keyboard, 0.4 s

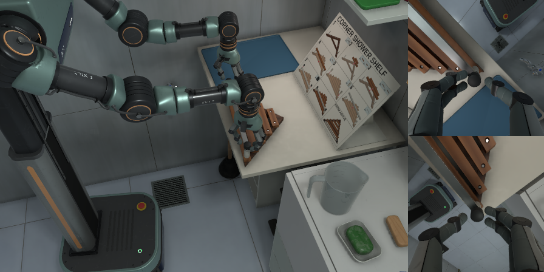R 92 1000 833, 0 100 0, 91 0 -42, 31, tips 0 -24 145, 12 23 146, -12 23 146. L 44 1000 1153, -1 100 0, -81 0 59, 30, tips 0 24 145, 12 -23 147, -12 -23 147. Base. Camera 1098, -4 75 66, 100 5 0

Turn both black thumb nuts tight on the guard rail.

R> s1 q46 L> s2 q46
